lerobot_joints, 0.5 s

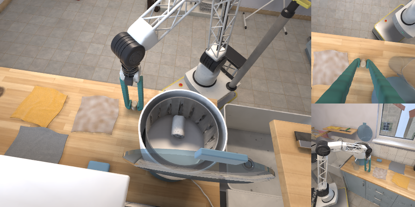R joints -3 15 97 0 69 -42, 780 37 49, 0 0 -100, -71 70 0, 33. Torso joints 190. Camera 995 444 913, -32 -35 -88, -80 60 5
{"j1.pos": -3.0, "j2.pos": 14.8, "j3.pos": 96.6, "j4.pos": 0.0, "j5.pos": 68.6, "j6.pos": -42.2, "grip.pos": 17, "t1.pos": 190.3}

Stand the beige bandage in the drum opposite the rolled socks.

{"j1.pos": -2.9, "j2.pos": 13.9, "j3.pos": 91.6, "j4.pos": 0.2, "j5.pos": 74.8, "j6.pos": -42.4, "grip.pos": 14, "t1.pos": 190.3}
